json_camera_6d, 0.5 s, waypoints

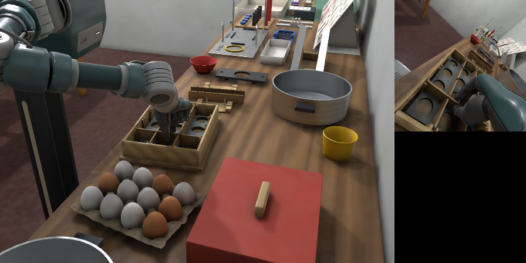R -74 5 1016, 1 83 56, 19 -55 81, 0, tips 15 38 124, 24 52 126, 6 52 125, -10 42 56, -22 42 51. Base. Camera 566, 0 -86 -50
{"arm": {"position": [-0.074, 0.005, 1.016], "rotation": [-0.981, -0.097, 0.170, 0.195, -0.547, 0.814], "gripper": 0.000, "thumb": [0.015, 0.038, 0.124], "index": [0.024, 0.052, 0.126], "middle": [0.006, 0.052, 0.125], "ring": [-0.010, 0.042, 0.056], "little": [-0.022, 0.042, 0.051]}, "base": [0.000, 0.000, 0.000]}

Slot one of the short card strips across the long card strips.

{"arm": {"position": [-0.074, 0.008, 1.017], "rotation": [-0.981, -0.096, 0.170, 0.195, -0.548, 0.814], "gripper": 0.000, "thumb": [0.015, 0.040, 0.123], "index": [0.024, 0.051, 0.125], "middle": [0.006, 0.051, 0.124], "ring": [-0.010, 0.043, 0.056], "little": [-0.022, 0.042, 0.051]}, "base": [0.000, 0.000, 0.000]}
